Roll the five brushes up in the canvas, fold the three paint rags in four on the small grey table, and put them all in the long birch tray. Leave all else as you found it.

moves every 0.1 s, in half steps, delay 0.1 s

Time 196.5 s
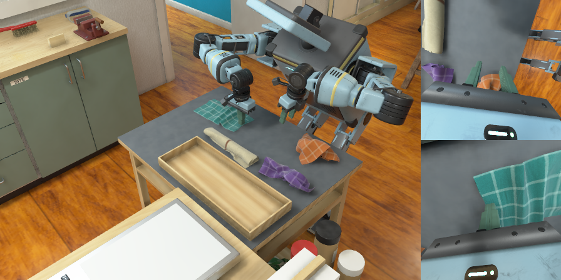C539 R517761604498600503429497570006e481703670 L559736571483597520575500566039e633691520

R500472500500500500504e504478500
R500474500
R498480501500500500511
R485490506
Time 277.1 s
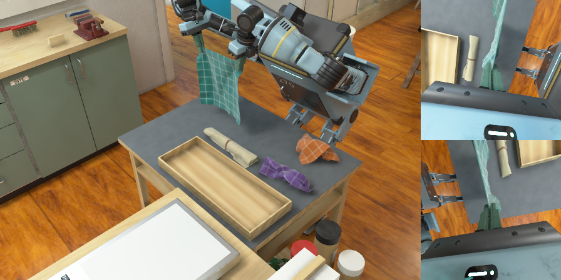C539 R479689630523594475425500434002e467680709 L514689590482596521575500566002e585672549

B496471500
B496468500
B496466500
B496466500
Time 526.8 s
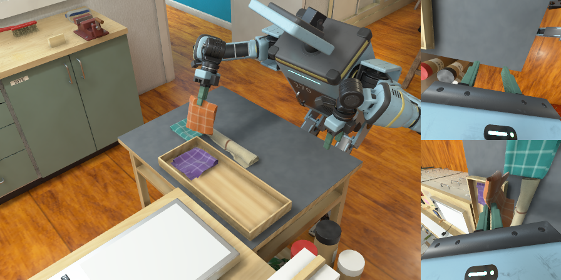C539 R478718576470585456547553570005e480711666 L591726519489598513575500566049e666704512

hold
hold
hold
hold
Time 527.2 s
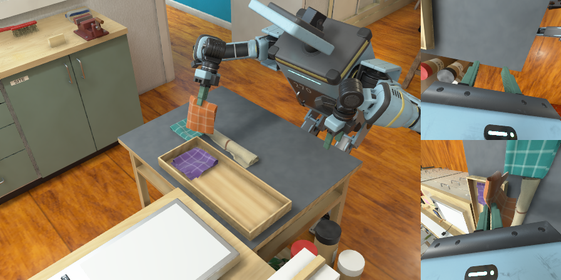C539 R478718577470585456547553570005e480711667 L591726519489598513575500566049e666704512

hold
hold
B500501500
B500504500
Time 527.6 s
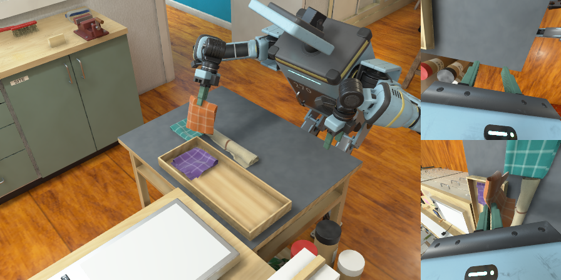C539 R478719577470585456547553570005e480711667 L591726519489598513575500566049e666704512

B500508500
R501500497 B500512500
B500516500
B500520500
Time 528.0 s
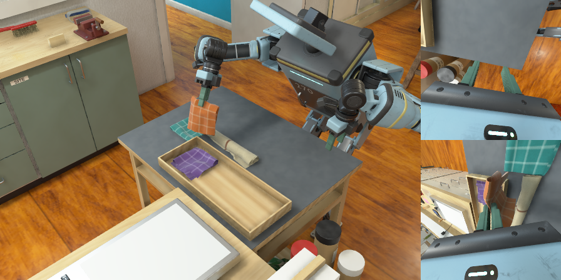C539 R480719574470585456547553570005e482711664 L593726517489599513575500566049e668704510

B500523500
B500526500
B500528500
B500531500
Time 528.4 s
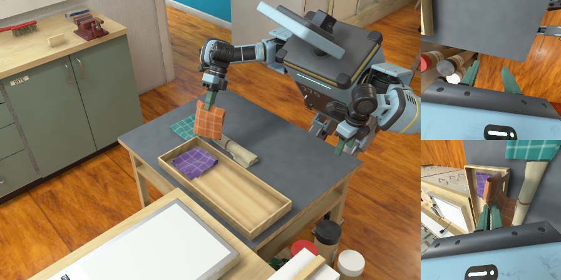C539 R486719567470585456547553570005e489711657 L599726510489598513575500566049e675704502

B500533500
B500535500
B499537500
B499538500
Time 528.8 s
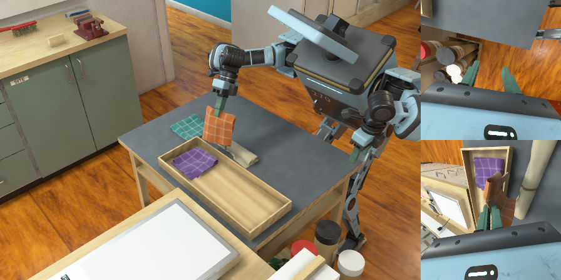C539 R495719556470585456547553570005e498711646 L608726499489598513575500566049e684704492

B500538500
B500539500
B500538500
B500537500
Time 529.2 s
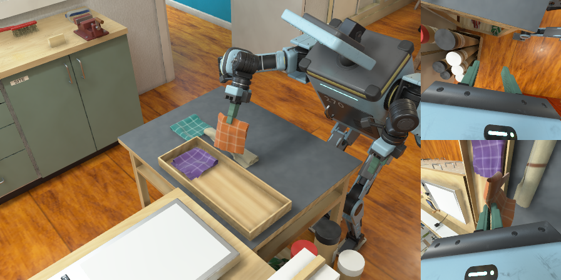C539 R508719542470585456547553571005e512711631 L621726485489598513575500566049e698704476

B500537500
B500536500
B500534500
B500532500
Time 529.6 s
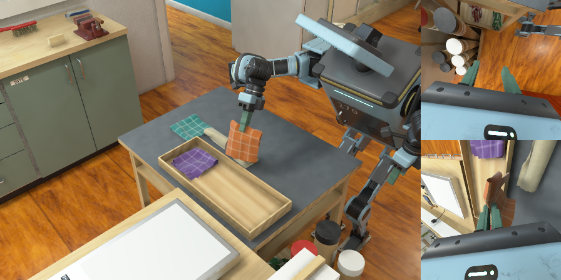C539 R517719531470585456547553571005e520711622 L630726474489598513575500566049e706704467

B500529500
B500526500
B500523500
B500521500
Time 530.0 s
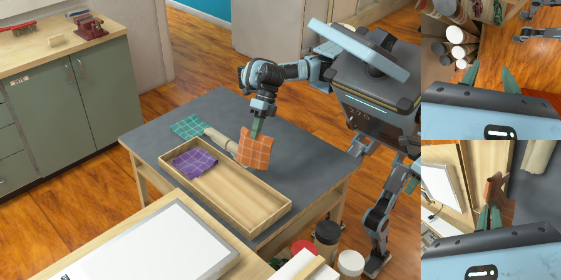C539 R526719522470585456547553571005e528711612 L639726464489598513575500566049e714704457

B500517500
B500513500
B500509500
B500506500
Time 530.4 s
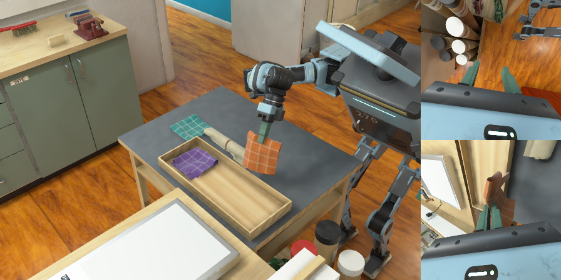C539 R531719516470585456547553571005e533711606 L644726459489598513575500566049e719704452

hold
hold
hold
R499500498
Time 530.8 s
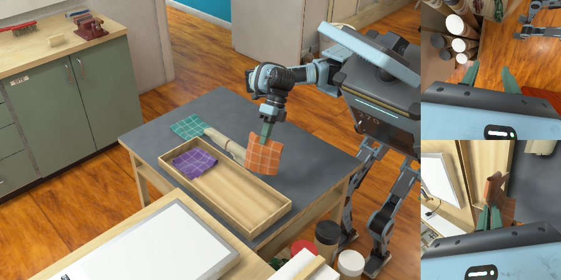C539 R532719515470585456547553571005e534711605 L645726457489598513575500566049e720704451

R494500485498502501500
R486500469497506503500
R480502454495510504500
R475502443493510505500
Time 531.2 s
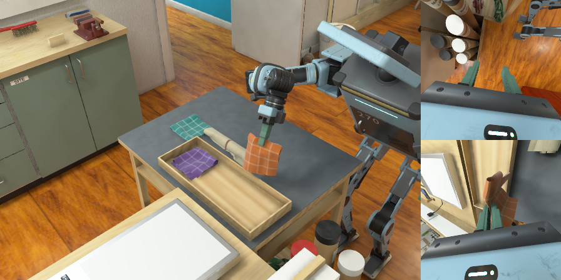C539 R530719512469584455548554569005e535711603 L645726458489598513575500566049e720704451

R469502435492512508500
R467500429491514508500
R466502427491514508500e524488444
R465502426491514508500e527486447
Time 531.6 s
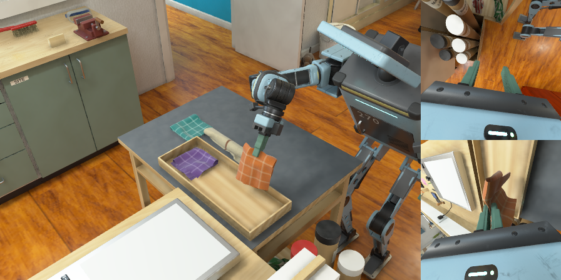C539 R524719498461580455551560562005e539710592 L645726458489598513575500566049e720704451

R464500428491514508500
R464500433491514508500
R465502439491512508500
R467502449492510508500
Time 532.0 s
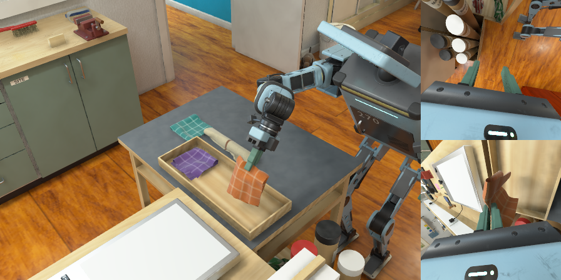C539 R517720482452575454554566553005e546708579 L645726458489598513575500566049e720704451

R469502463492508508500
R471502473492504508500
R473506477492500508500
R473508477494500507500
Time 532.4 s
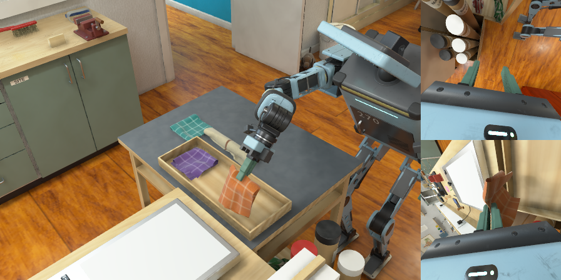C539 R510720474446570453553571546005e551707572 L645726458489598513575500566049e720704451

R475508478494500507500
R476508480494500507500
R479508481494500507500
R480506485495500504500
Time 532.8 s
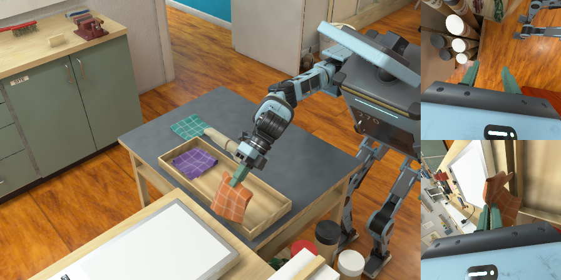C539 R505722469443565450549576543005e554708568 L645726458489598513575500566049e720704451

R484506487495500504500
R487504490
R493502494499500503500
hold
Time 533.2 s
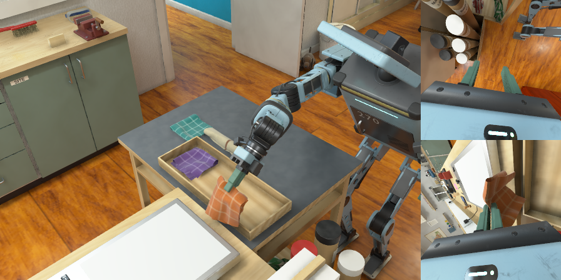C539 R501724466441562449547578541005e557709565 L645726458489598513575500566049e720704451

hold
hold
hold
hold
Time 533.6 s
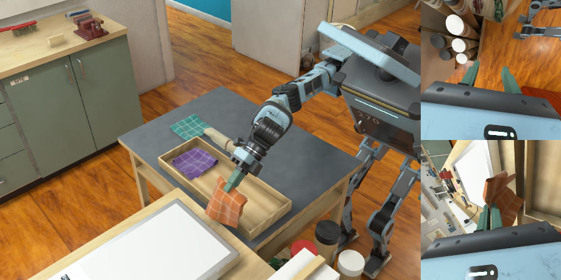C539 R501723466440562448546579541005e557709565 L645726458489598513575500566049e720704451

hold
hold
hold
hold
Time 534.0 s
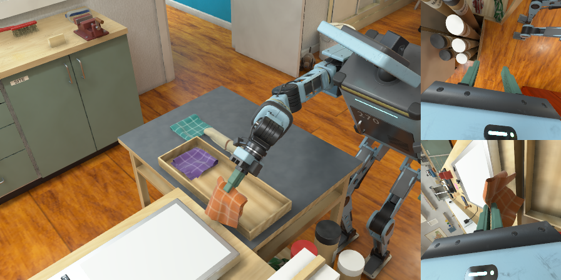C539 R501723466440562448546579541005e557709565 L645726458489598513575500566049e720704451

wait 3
R500510500498500501500
R503518501496500502500
R503526503497500503500
R504528505497500503500e480518520
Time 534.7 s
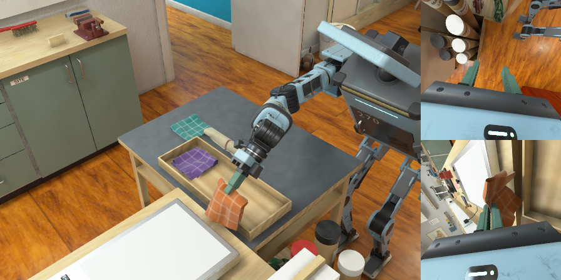C539 R501726466440560447546580539005e556711566 L645726458489598513575500566049e720704451

R506532504497500503500
R505530507497500503500
R509526507
R512522512
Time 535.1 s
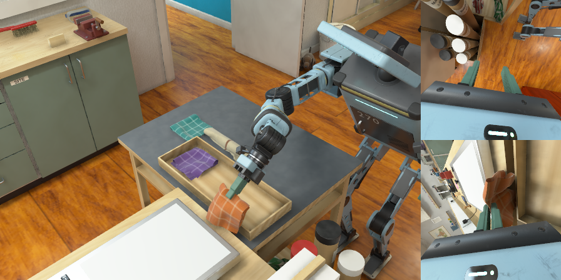C539 R502732467438558446543582538005e552715570 L645726458489598513575500566049e720704451

R516518513
R517520514501500497500
R520518515
R518516516502500499500
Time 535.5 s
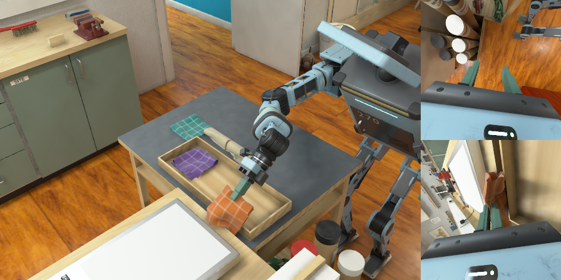C539 R506737470439558446544581538005e548720575 L645726458489598513575500566049e720704451

R518514516503500497500
R519514518504500494500
R521512517506500493500e491496515
R521512519506500493500
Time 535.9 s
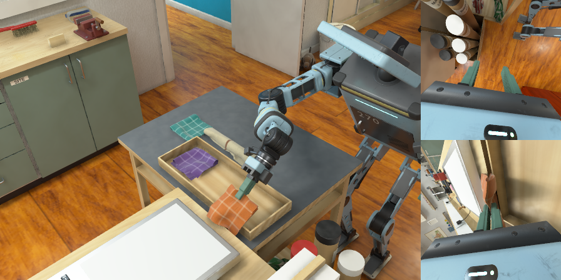C539 R510740474441561448546579540005e546721578 L645726458489598513575500566049e720704451

R521510519508500492500
R522512516508500492500
R520512515507500491500
R518510516509500490500
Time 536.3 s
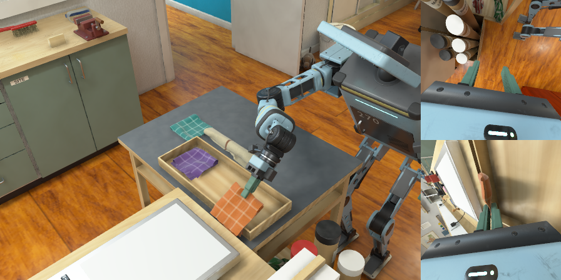C539 R515743478445568452551574544005e545721580 L645726458489598513575500566049e720704451

R517508514509500490500
R517506514509500490500
R517508514509500490500
R516508513509500490500
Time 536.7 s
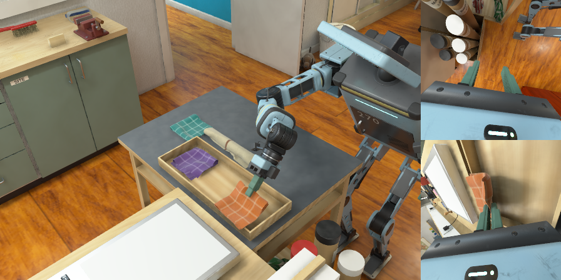C539 R518744481449574456556567549005e544721581 L645726458489598513575500566049e720704451

R515510513509500490500
R515510513509500490500
R515508513509500490500
R514508511509500490500
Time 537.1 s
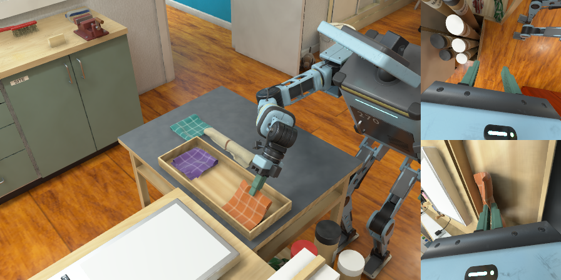C539 R522746484455580460560560553005e545721581 L645726458489598513575500566049e720704451

R514510511509502490500
R514510511509502490500
R514510511510500489500
R514510511510500489500
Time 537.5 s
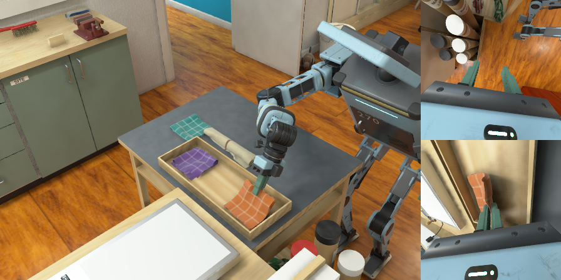C539 R525748486461586466565551556005e545721580 L645726458489598513575500566049e720704451

R513510510509500490500
R510508509507500491500e501494497
R509506507506500493500
R507504506505500496500
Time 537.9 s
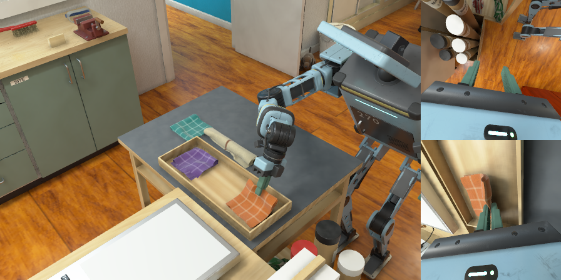C539 R527750488468590472568543559005e546721579 L645726458489598513575500566049e720704451

R503504503503500497500
hold
hold
hold
R503506501502500499500
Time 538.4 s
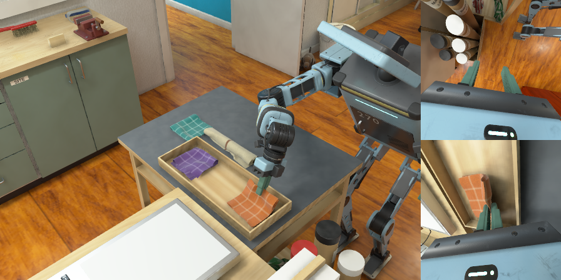C539 R528751489469591473569541560005e546721579 L645726458489598513575500566049e720704451

R503510503
R503516503503500497500
R502518504504500494500
R503520503504500494500
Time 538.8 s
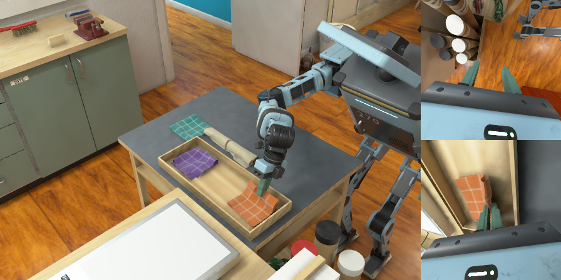C539 R528753489471592475570538561005e546722578 L645726458489598513575500566049e720704451

R503520503503500497500
R503518503503500497500
R503514501503500497500
hold
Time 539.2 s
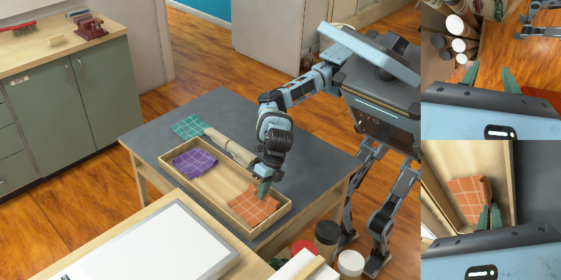C539 R529757490474594477571535562005e546723578 L645726458489598513575500566049e720704451

R500502500
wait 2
R501500502500500500510
R501500502500500500509
R503498503
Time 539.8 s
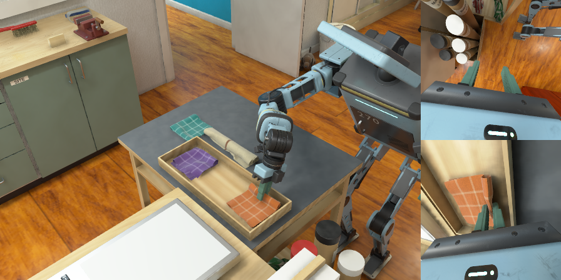C539 R529758490474594477571534562015e547724578 L645726458489598513575500566049e720704451

R503496503500500500507
R503496503
R503496503500500500504
R503490503
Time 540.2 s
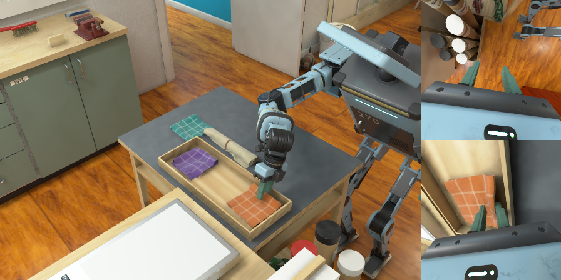C539 R530757491474594477571534562022e546724579 L645726458489598513575500566049e720704451

R503482501
R503476501
R503472503
R503468507500500500503
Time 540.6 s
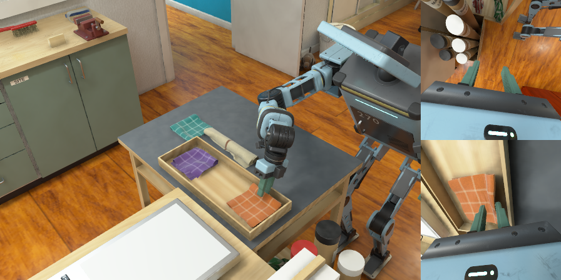C539 R530753491474594477571534562022e546722579 L645726458489598513575500566049e720704451

R506462513e493478509
R507458517e491472510
R507458517
R507466517
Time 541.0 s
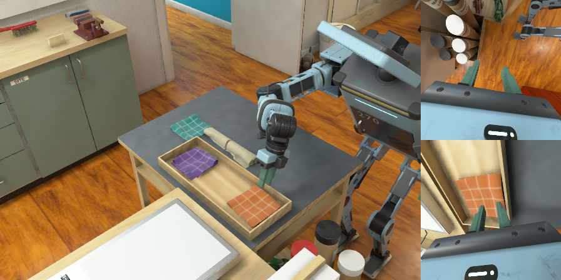C539 R532745494474594477571535562025e545718580 L645726458489598513575500566049e720704451

R504472514
R503484507
hold
hold
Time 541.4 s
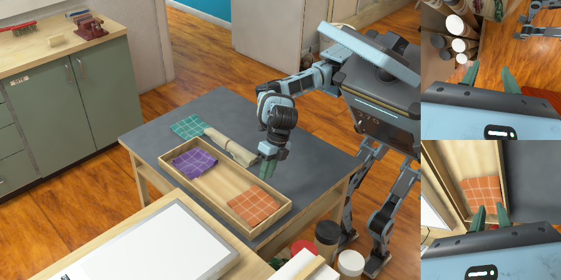C539 R533740497474594477571534562025e544715582 L645726458489598513575500566049e720704451

hold
hold
hold
R499500498
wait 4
B500497500
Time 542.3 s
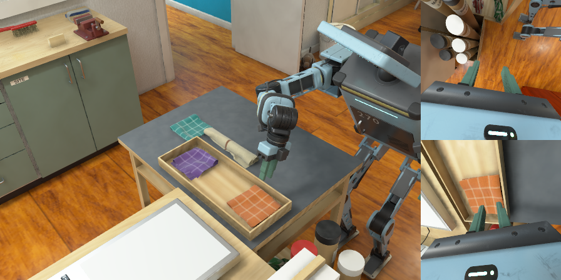C539 R533740496474594477571534562025e544715581 L645726458489598513575500566049e720704451

B500493500
B500488500
B500484500
B500481500
